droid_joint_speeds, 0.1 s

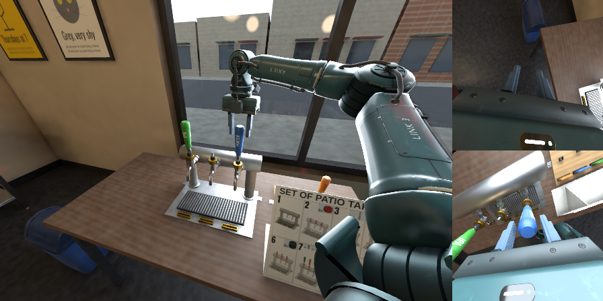R joints 126 47 -115 77 -67 98 82, 509 -325 394, -1 0 -100, -82 -57 1, 50. L joints 115 73 -95 108 -104 87 53, 499 402 386, 51 19 -84, 33 -94 -1, 32. Torso joints 413. Base. Head -29 30. Camera 108 -44 605, 75 -42 -51, -49 -87 0

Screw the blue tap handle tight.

[-0.14, 0.05, 0.25, 0.05, -0.16, 0.10, -1.94, 0.55, 0.00, 0.01, 0.00, 0.01, 0.00, 0.00, 0.00, 0.71, 0.000, 0.000, 0.000, 0.00, 0.00, 0.00]
